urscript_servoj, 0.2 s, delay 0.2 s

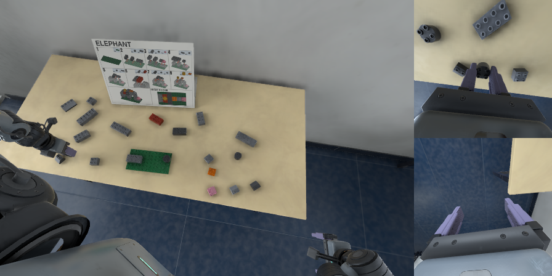R joints -15 5 7 122 20 -109 32, 329 -329 137, 0 0 -100, 84 54 0, 94. L joints 16 97 -103 90 -4 7 -66, 42 666 48, 0 0 -100, 44 -90 0, 30. Torso joints 516. Base. Camera 205 34 863, 29 22 -93, 60 -80 0
servoj([-0.2579, 0.0798, 0.1252, 2.1280, 0.3565, -1.8989, 0.5585]) # right
rq_move(0) # right
servoj([0.2822, 1.7014, -1.7942, 1.5652, -0.0651, 0.1286, -1.1487]) # left
rq_move(172) # left
set_torso([0.516])
set_base([0.000, 0.000, 0.0000])

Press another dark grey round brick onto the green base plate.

servoj([0.3188, 1.7463, -1.6847, 1.8162, -0.2095, -0.0776, -1.1011]) # left
rq_move(255) # left
